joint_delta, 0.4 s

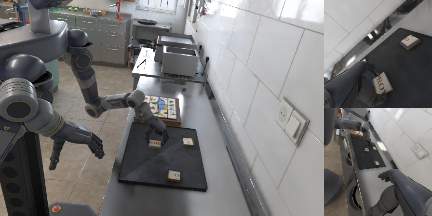R joints 102 61 -37 127 112 -114 -17, 243 -319 274, 0 0 -100, 74 67 0, 96, tips 15 -12 123, 21 106 124, 4 106 125, -13 107 122, -28 104 102. L joints 44 21 -69 109 3 -83 29, 470 125 43, 0 0 -100, -100 2 0, 51, tips 15 -12 124, 24 -78 125, 6 -78 125, -9 -40 59, -21 -40 53. Torso joints 591. Base. Camera 434 -831 715, 4 89 -45, 99 2 12

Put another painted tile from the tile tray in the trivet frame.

R501498499500499500499500 L601462512576433433526485t501484498i499508499m500508498r499499498l500499498 B500500500
